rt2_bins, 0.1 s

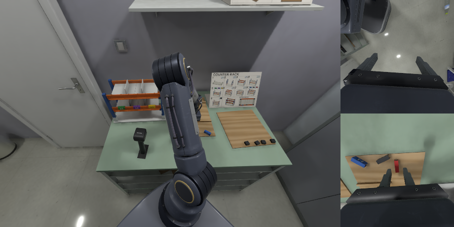R 298 -489 68, 0 0 -100, 66 75 0, 33. L 90 441 252, 0 0 -100, -34 94 0, 110. Base. Head -45 48. Camera 26 -56 743, 47 -47 -75, -71 -71 0

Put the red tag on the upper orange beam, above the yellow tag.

0 127 129 124 128 128 128 180 128 128 128 128 128 128 0 128 128 128 128 128
